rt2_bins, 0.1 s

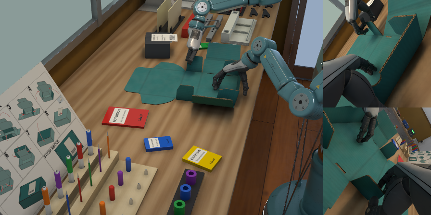R 622 -139 41, 19 -1 -98, 4 100 0, 11, tips 17 28 106, 18 64 107, 6 44 74. L 444 12 18, 1 11 -99, -95 31 3, 96, tips 16 8 123, 22 -106 124, 4 -107 125. Base. Camera 471 1474 879, 14 -82 -55, -99 -17 1

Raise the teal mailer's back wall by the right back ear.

0 128 128 128 128 128 128 238 128 130 128 128 127 128 128 128 128 128 128 128 128 128 128 1 128 128 128 128 128 128 128 128 128 128 128 128
